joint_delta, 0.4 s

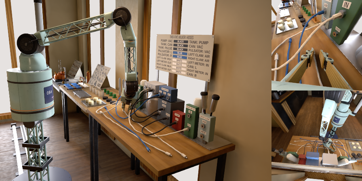R joints -6 69 108 -104 -45 17, 647 300 44, -21 67 -71, 98 13 -16, 27. Torso joints 335. Base. Camera 947 -1480 639, -12 96 -24, 99 13 2

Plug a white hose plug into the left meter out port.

R499501493477496492500 B500500500
